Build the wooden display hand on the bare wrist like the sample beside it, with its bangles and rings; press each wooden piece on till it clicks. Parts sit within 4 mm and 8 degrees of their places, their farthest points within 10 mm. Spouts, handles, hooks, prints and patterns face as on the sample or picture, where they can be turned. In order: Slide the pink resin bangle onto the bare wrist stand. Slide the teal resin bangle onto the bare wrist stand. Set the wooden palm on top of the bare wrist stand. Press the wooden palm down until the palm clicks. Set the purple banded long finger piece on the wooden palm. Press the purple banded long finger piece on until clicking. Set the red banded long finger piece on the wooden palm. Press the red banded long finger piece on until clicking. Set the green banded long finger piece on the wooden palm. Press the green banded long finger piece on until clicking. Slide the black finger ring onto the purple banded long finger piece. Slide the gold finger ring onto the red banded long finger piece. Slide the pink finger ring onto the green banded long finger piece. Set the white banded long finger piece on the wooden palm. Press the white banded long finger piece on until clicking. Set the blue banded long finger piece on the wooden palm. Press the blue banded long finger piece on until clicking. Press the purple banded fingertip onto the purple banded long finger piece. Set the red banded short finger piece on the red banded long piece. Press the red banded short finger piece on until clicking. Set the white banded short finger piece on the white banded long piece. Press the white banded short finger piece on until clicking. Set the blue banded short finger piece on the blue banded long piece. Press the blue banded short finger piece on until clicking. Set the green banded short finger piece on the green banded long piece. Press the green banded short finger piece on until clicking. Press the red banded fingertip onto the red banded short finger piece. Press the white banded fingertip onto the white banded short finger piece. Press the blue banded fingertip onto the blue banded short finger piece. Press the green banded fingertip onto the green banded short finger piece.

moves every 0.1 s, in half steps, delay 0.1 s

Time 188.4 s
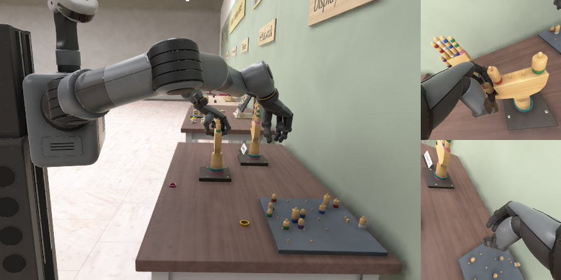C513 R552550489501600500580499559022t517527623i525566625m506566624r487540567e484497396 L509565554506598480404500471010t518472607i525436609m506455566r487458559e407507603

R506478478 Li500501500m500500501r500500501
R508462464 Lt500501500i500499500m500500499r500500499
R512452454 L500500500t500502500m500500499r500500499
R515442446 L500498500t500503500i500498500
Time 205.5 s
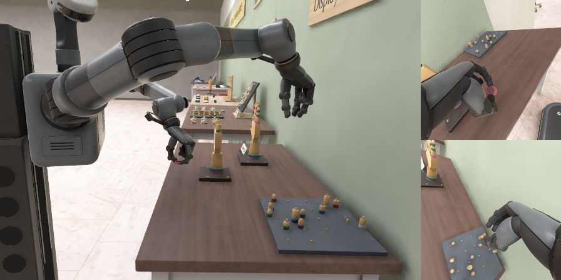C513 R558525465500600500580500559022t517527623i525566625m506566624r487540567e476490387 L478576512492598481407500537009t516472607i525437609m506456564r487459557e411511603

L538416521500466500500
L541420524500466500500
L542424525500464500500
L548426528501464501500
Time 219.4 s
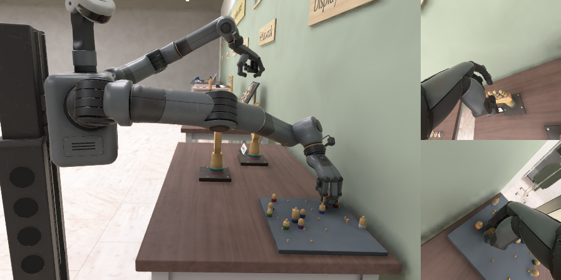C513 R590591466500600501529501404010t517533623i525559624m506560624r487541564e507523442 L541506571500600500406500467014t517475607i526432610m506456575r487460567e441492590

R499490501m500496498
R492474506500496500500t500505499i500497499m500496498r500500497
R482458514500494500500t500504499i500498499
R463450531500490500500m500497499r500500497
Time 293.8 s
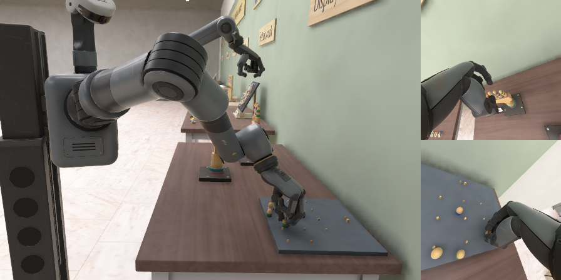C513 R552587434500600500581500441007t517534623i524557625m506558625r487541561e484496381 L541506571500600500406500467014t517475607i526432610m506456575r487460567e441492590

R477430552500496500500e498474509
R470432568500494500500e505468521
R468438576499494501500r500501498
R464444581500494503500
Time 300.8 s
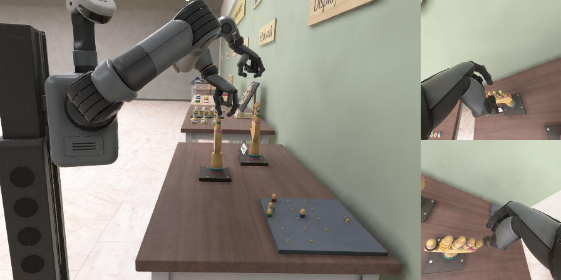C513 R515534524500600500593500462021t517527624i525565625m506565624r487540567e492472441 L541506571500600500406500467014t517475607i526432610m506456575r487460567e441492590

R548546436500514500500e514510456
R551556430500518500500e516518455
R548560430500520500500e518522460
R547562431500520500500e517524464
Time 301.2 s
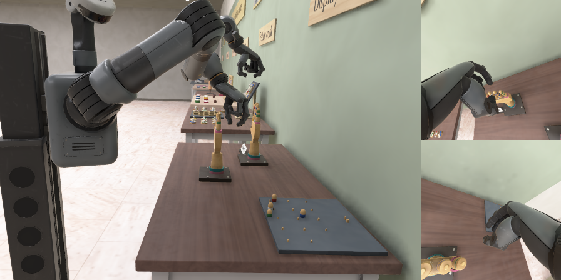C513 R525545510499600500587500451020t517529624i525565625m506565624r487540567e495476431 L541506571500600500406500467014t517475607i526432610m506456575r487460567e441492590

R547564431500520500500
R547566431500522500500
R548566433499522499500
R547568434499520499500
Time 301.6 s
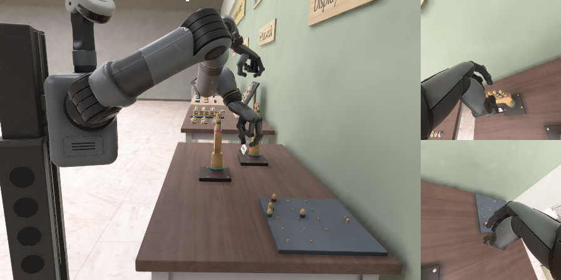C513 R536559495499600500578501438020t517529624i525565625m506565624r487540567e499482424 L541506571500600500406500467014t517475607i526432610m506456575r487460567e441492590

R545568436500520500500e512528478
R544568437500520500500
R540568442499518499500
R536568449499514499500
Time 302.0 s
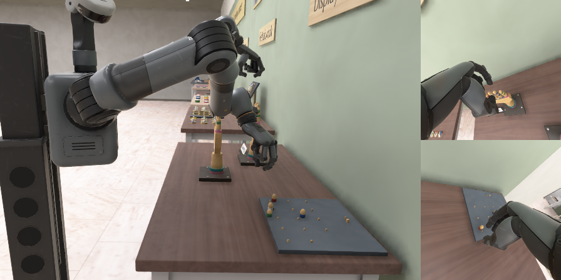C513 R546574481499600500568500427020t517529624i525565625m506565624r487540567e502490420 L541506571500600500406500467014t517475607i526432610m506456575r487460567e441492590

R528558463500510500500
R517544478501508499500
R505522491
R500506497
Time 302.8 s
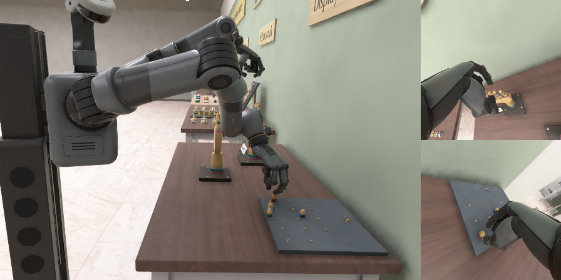C513 R551586474500600500563500422020t517529624i525565625m506565624r487540567e504495419 L541506571500600500406500467014t517475607i526432610m506456575r487460567e441492590

R506516508e504504517
R507518507
R504516504t500504499i500496499m500498500
R503516500t500507499i499494499m500496500
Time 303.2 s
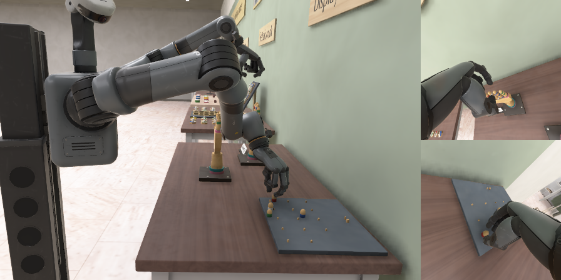C513 R552589475499600500563500422020t517529624i525565625m506565624r487540567e504497422 L541506571500600500406500467014t517475607i526432610m506456575r487460567e441492590

R500516500
R499514499t500504500i500496500m500496500
R500510500t500503500i500497500m500496500
Rt500498500i500502500m500496500
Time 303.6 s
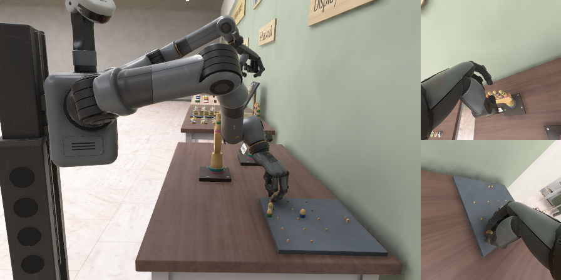C513 R553592475500600500563500422008t517535623i525559624m506561624r487540567e505498422 L541506571500600500406500467014t517475607i526432610m506456575r487460567e441492590

Rt500499500i500501500m500500499
R499506499t500504499i500498500m500499499r500500499
Rt501509498i500495499m500498499r500500497
hold
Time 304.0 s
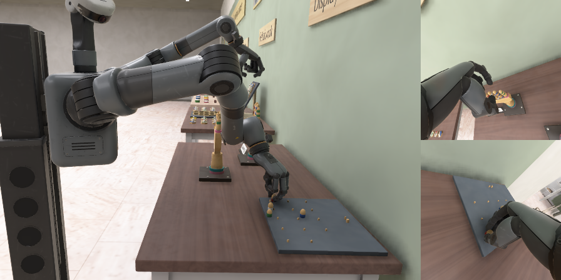C513 R553592475500600500563500422008t517535623i525559625m506560624r487540566e505498422 L541506571500600500406500467014t517475607i526432610m506456575r487460567e441492590

R499500499m500497499r500500497
R499496499r500500497
R500488500m500496499r500500497
R499468504500496500500r500500497
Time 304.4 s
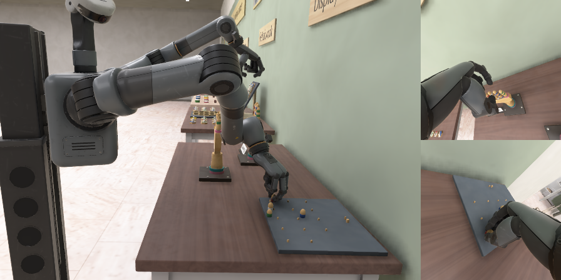C513 R552592475500600500563500422006t517536623i525558624m506560624r487540562e505498422 L541506571500600500406500467014t517475607i526432610m506456575r487460567e441492590

R493448510500490500500
R484428526500484500500r500500497
R473418541500480500500e483454501
R467416554500476500500
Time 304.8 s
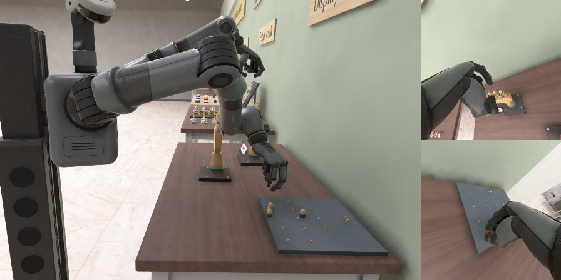C513 R550579479500600500570500428006t517536623i525558624m506559624r487540559e502490420 L541506570500600500406500467014t517475607i526432610m506456575r487460567e441492590

R463420561500472500500r500501499
R460424567500470500500
R459428568500468500500
R458430570500468500500r500501499e484466523
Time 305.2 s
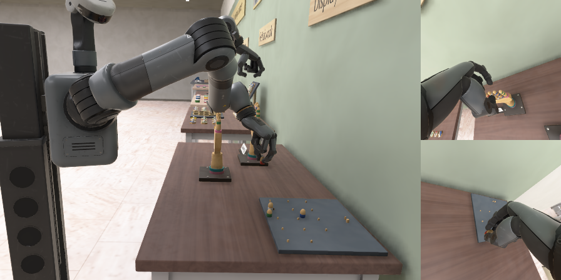C513 R542562493500600500583500445006t517536623i524558624m506559624r487541558e499483423 L541506571500600500406500467014t517475607i526432610m506456575r487460567e441492590

R455432573500468500500e484466526
R454434574500466500500e486472528
R454438574501466501500e486476528
R454440574501468501500
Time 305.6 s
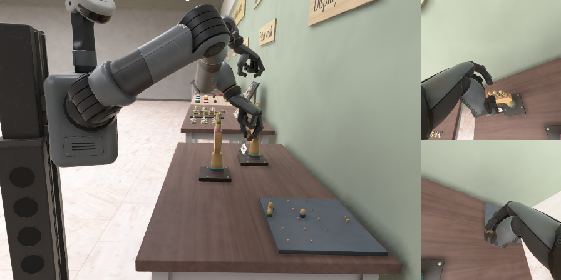C513 R531547509500600500595500467006t517536623i524558624m506559624r487542557e495476429 L541506571500600500406500467014t517475607i526432610m506456575r487460567e441492590

R452440576500468500500
R452444579500468500500
R451446580500470500500
R450452581501472501500e482484549
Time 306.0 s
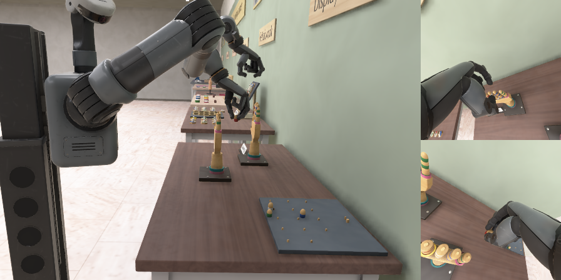C513 R521534526500600499600500491006t517536623i524558624m506559624r487542557e493473438 L541506571500600500406500467014t517475607i526432610m506456575r487460567e441492590

R450458581503472500500e481486550
R454476574501476499500e485496549
R460498561500482500500e489504544
R475520539501488501500
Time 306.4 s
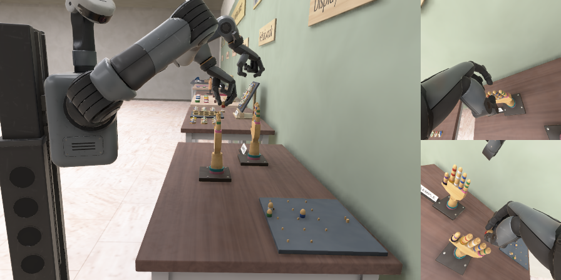C513 R510528542500600499599500510006t517536623i524558624m506559624r487542557e489471449 L541506571500600500406500467014t517475607i526432610m506456575r487460567e441492590

R489532517503492500500
R499524504
hold
hold
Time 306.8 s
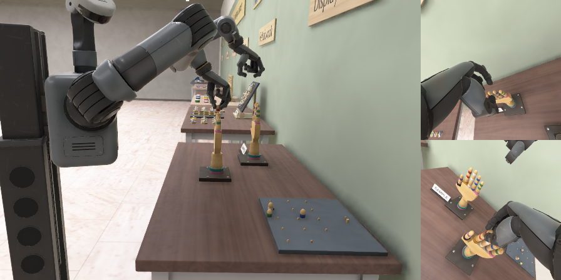C513 R508532546500600500599500515006t517536623i524558624m506559624r487542557e490473450 L541506571500600500406500467014t517475607i526432610m506456575r487460567e441492590

hold
R499502499t500511496i500494498m500495497r500501500
R499504499t501513496m500494497
R500506500i499493498
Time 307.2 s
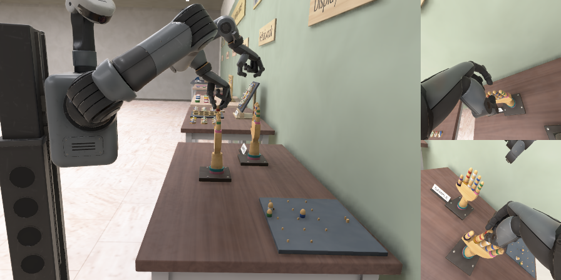C513 R508533546500600500599500515006t517536623i524558624m506559624r486542557e490473450 L541506571500600500406500467014t517475607i526432610m506456575r487460567e441492590

R500508500m500493498
R500506500
hold
hold
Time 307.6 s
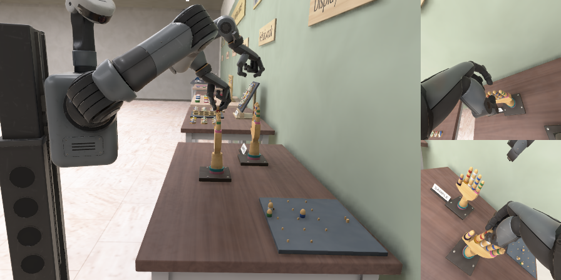C513 R508533546500600500599500515005t517537623i524557625m506559624r486543557e490474450 L541506571500600500406500467014t517475607i526432610m506456575r487460567e441492590

R500506500t502521492i499489496m500490495
Rt504529487i499485494m500486493
R499512499t504529486
R499520499t504529486i499485493m500485492
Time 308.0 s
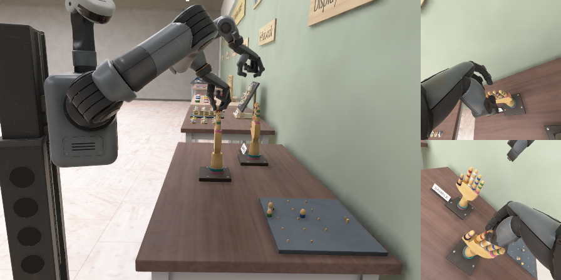C513 R508534546500600500599500515003t517538623i524557624m506559624r486543557e490474450 L541506571500600500406500467014t517475607i526432610m506456575r487460567e441492590

R500524497
R500530497t504528487
hold
hold
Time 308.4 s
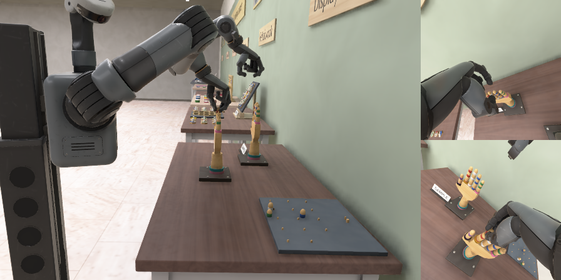C513 R508535546501600501599499515003t517538623i524557624m506559624r486543557e491474450 L541505570500600500406500467014t517475607i526432610m506456575r487460567e441492590

R501530499
R501532499
R500532497
hold
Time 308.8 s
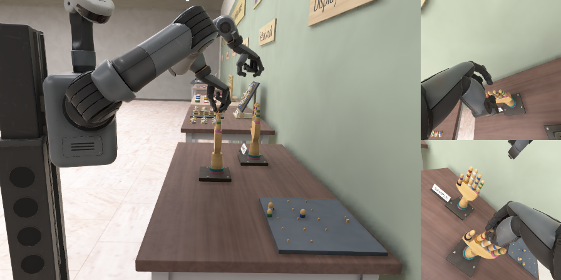C513 R508535546502600502599498515003t517538623i524556624m506559624r486543557e491474450 L540505570500600500406500467014t517475607i526432610m506456575r487460567e441492590

hold
R501532499
R500532497
R501534499
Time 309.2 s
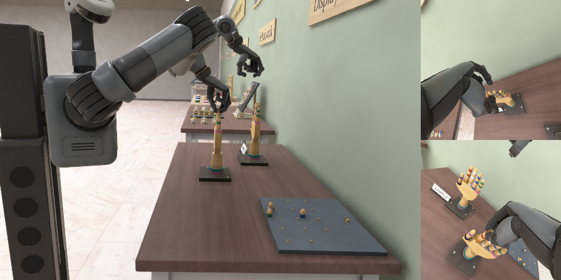C513 R507536546502600502599498515003t517538623i524557624m506559624r486543557e491475450 L540505570500600500406500467014t517475607i526432610m506456575r487460567e441492590

hold
R501534499496500504500
hold
R501530499t503522491i499489496m500488496
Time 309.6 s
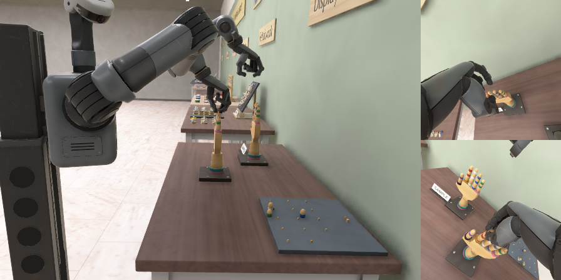C513 R508536546502600501599498515003t517538623i524556624m506559623r486543557e491475451 L540505570500600500406500467014t517475607i526432610m506456575r487460567e441492590

R501518496t501508498i500496499m500496499
R500506497t500499500i500501500m500501500
R501504499t500499500i500501500e497494500
R501502499t500499500i500501500m500502500
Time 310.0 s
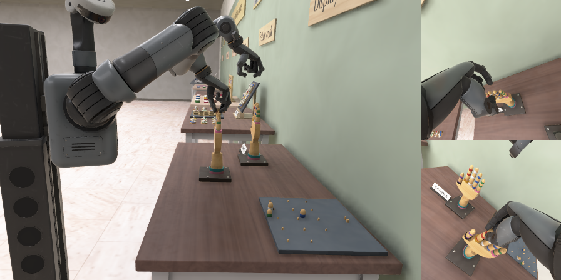C513 R508536546500600500599500515007t517536623i525558624m506560624r486543557e490474451 L541506571500600500406500467014t517475607i526432610m506456575r487460567e441492590

Rt500498500i500502500m500503500
R500498497t500496500i500504500m500505500
R501482499i500504500
R503466494i500504500
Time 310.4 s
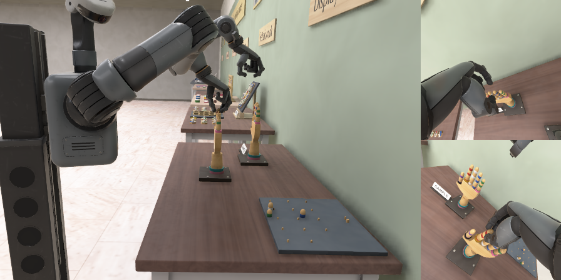C513 R508534546500600500599500515014t517533623i525562624m506565624r486543557e490474450 L541506571500600500406500467014t517475607i526432610m506456575r487460567e441492590

R508462480500504500500t500498500m500499500r500499501
R515468460500510500500t500498500r500499505
R527486435500516500500t500498500
R537504415500522500500m500500501r500499505e506492435
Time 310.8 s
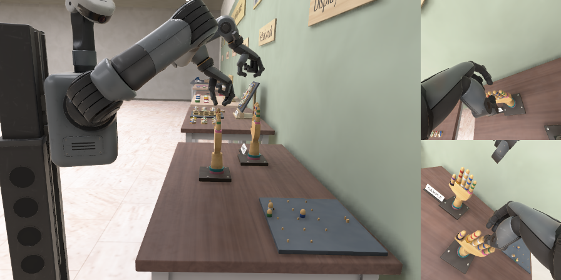C513 R511528538500600500600500508017t517531623i525564624m506564624r487542561e491471443 L541505571500600500406500467014t517475607i526432610m506456575r487460567e441492590

R541520405500526500500r500499505e505496432
R538528405499526501500t500499501r500499505e508502435
R537538409499528501500i500501500e509508440
R539544411499530501500e507512444
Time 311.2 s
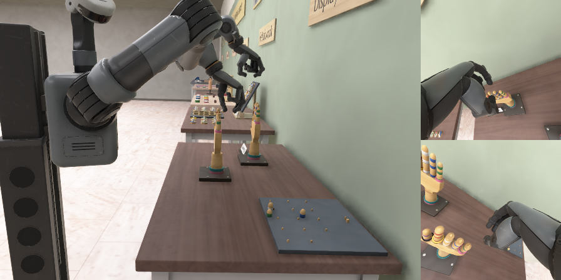C513 R520534517500600500599500488018t516529624i525564624m506564625r487540566e492472428 L541505570500600500406500467014t517475607i526432610m506456575r487460567e441492590

R537550412499530499500e506516449
R536554413499530499500e505518453
R533558416499532501500e505520459
R532558418499532501500e507522463
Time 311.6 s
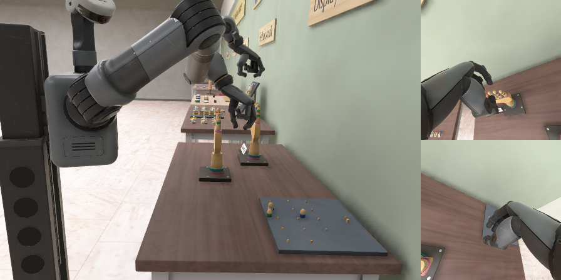C513 R528545498500600500594500465019t516529624i525565624m506564625r487541567e494475417 L541506571500600500406500467014t517475607i526432610m506456575r487460567e441492590

R532562421499532499500e507524466
R533566422499532499500e507526469
R532570424499530501500e507526471
R531570425499530501500
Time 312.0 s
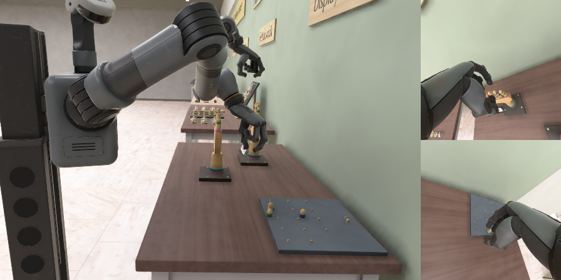C513 R536560481499600500583501444019t516529624i525565624m506564625r487541567e495481410 L541506571500600500406500467014t517475607i526432610m506456575r487460567e441492590

R529572427500528500500
R529574429499526499500
R527574435499524499500
R526568442500522500500
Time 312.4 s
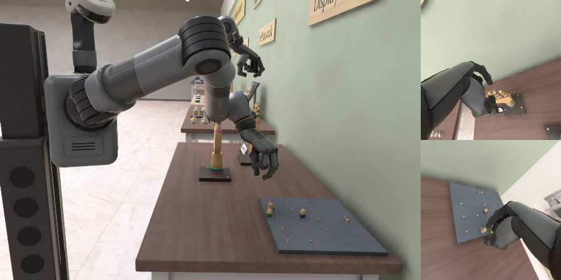C513 R542576465499600500570500428019t516529624i525565624m506564625r487541567e497489405 L541506571500600500406500467014t517475607i526432610m506456575r487460567e441492590

R521556454500516500500e507522493
R513540468501510499500e504512498
R506520484e501508499
R501506496499502499500
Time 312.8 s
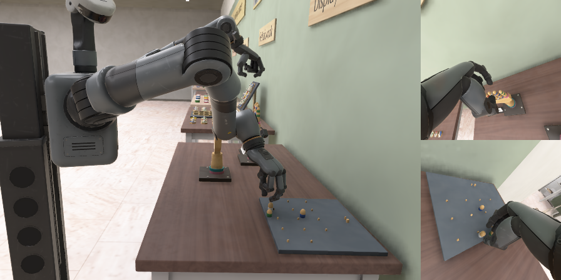C513 R546585458500600501563501423019t516529624i525565624m506564625r487541567e498492404 L541506571500600500406500467014t517475607i526432610m506456575r487460567e441492590

hold
hold
R503508503
R505516507
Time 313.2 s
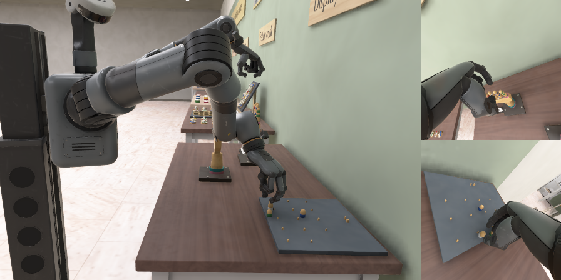C513 R546586458500600500563500422019t516529624i525565624m506564625r487541567e499493404 L541506571500600500406500467014t517475607i526432610m506456575r487460567e441492590

R505518507
R503518506t500505500i500499501m500497500
R501518501t500507500i500497501m500495500
R499518499i500496500m500495500
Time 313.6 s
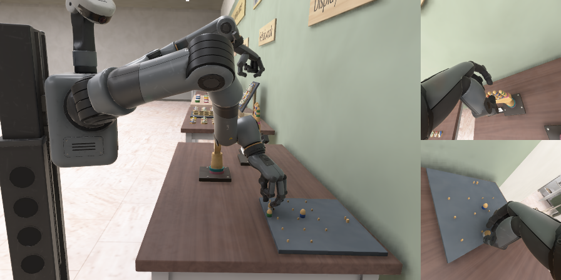C513 R547590459500600500563500422014t516533624i525564625m506562625r487541567e500495406 L541506571500600500406500467014t517475607i526432610m506456575r487460567e441492590

R499514499t500506500i499493500m500495500
R500508500t500506500i499493500m500495500
Rt501502499i500499500m500499500
R500506500t501507497i500499498m500498498r500500499
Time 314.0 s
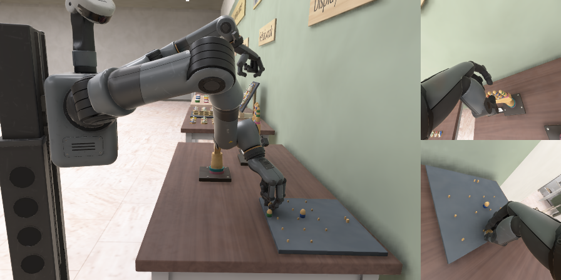C513 R547591459500600500563500422007t516535625i525559626m506558625r487541567e501496407 L541505571500600500406500467014t517475607i526432610m506456575r487460567e441492590

Rt502511496i500497498m500497498r500500497
hold
R499502499t501509498r500500497
Rr500500497
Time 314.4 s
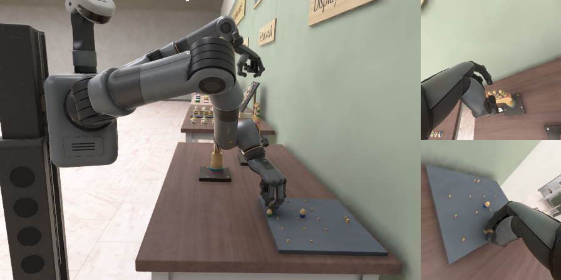C513 R547592459500600500563500422006t517537624i525561625m506559625r487541564e501496407 L541506571500600500406500467014t517475607i526432610m506456575r487460567e441492590

R499498499i500495498m500496498
R499490501t501508497r500500497
R497472506500498500500
R493454513500496500500r500500497
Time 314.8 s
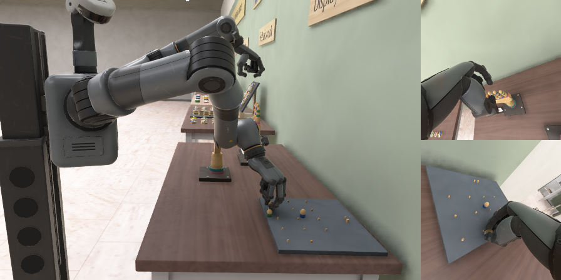C513 R547589460500600500564500423006t516537624i525560624m506559624r487541560e500495406 L541506571500600500406500467014t517475607i526432610m506456575r487460567e441492590

R487436526500494500500e489468500
R479426541501492501500e489462509
R477422552500490500500r500501498e489462515
R474424558500488500500e491466519
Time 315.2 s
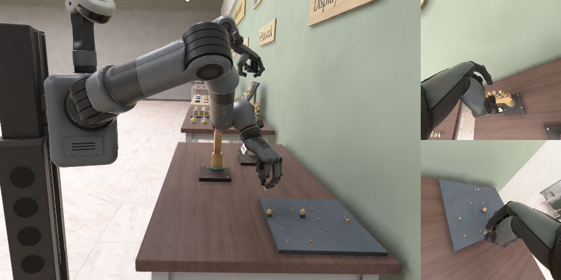C513 R543574468500600500568500427006t516537623i525560624m506559624r487541558e498488407 L541506571500600500406500467014t517475607i526432610m506456575r487460567e441492590

R473424559500486500500e493468523
R472426561499486501500r500502499e493468526
R470430565499486501500e493470531
R470432568501486501500e493472534
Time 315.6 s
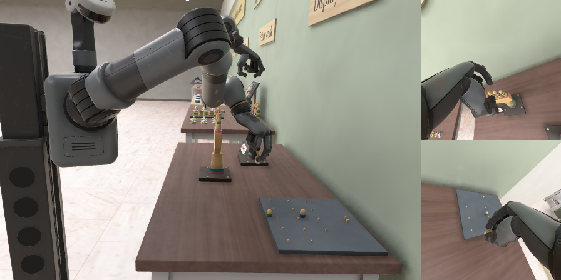C513 R536557481500600500575500434006t516537623i525560624m506559624r486543556e496481413 L541506571500600500406500467014t517475607i526432610m506456575r487460567e441492590

R469434569501486501500e493472537
R468436571500484500500e492474541
R466438572500484500500e491476546
R465442574500486500500e491478549
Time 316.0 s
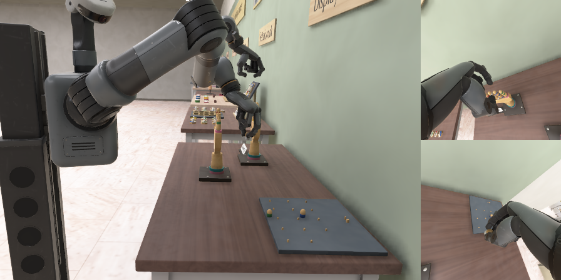C513 R529543497500600500582500443006t516537623i525560624m506559624r486543556e494475422 L541506571500600500406500467014t517475607i526432610m506456575r487460567e441492590

R465446577500486500500e490480553
R465450579500486500500e490484556
R464456581500486500500e488486560
R463460582501486499500e486488563
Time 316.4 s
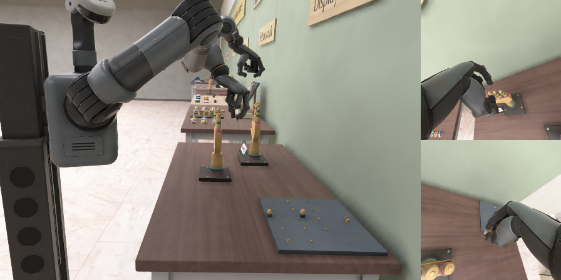C513 R521532514500600499588500452006t516537623i525560624m506559624r486543556e492471435 L541506571500600500406500467014t517475607i526432610m506456575r487460567e441492590

R460468585503486500500e483492566
R459472587501488501500
R460486582500490500500
R465500574501490499500
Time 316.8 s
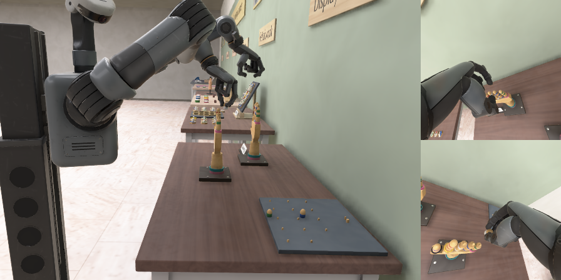C513 R512527533500600499592500460006t516537623i525560624m506559624r486543556e487470451 L541506571500600500406500467014t517475607i526432610m506456575r487460567e441492590

R477514552501492499500
R487524529
R495518512501498501500
R499506501
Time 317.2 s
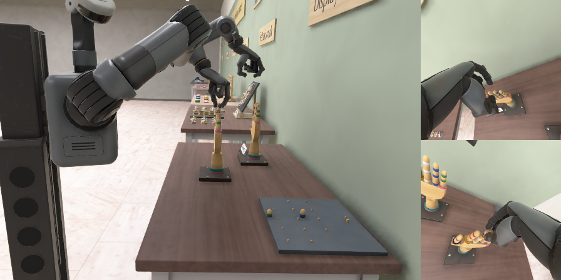C513 R508530541500600500593500464006t516537623i525560624m506559624r486543556e486473458 L541506571500600500406500467014t517475607i526432610m506456575r487460567e441492590

hold
hold
Rt501510497
R500502497t501514495i500494498m500494497
R500504494i499493498
